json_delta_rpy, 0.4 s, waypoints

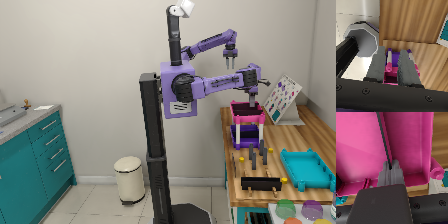R 497 88 1029, 0 0 -100, 19 98 0, 3. L 440 358 1219, 0 0 -100, 96 -28 0, 25. Base. Camera -27 -1362 1550, 0 94 -33, 100 -4 -9

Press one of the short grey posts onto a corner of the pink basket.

{"right": {"position": {"x": -2.0, "y": -16.9, "z": 37.5}, "rotation": {"roll": 0.0, "pitch": 0.1, "yaw": 0.0}, "grip": 0.19}, "left": {"position": {"x": 3.7, "y": -91.5, "z": -21.5}, "rotation": {"roll": 0.0, "pitch": 0.1, "yaw": -15.6}}}
